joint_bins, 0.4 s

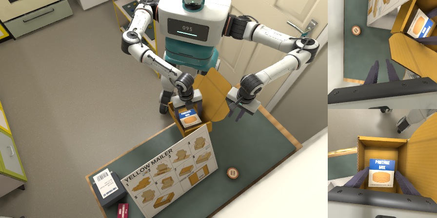R joints 101 -4 -100 70 103 -73 37, 478 122 955, 6 16 -98, -58 81 10, 98. L joints 120 61 -112 104 -75 91 20, 440 326 1013, 0 0 -100, -34 -94 0, 27. Torso joints 361. Base. Camera 996 200 1961, -45 -18 -87, -33 94 -3

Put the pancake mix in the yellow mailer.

128 128 128 128 128 128 128 197 128 128 128 128 128 128 128 53 128 128 128 121
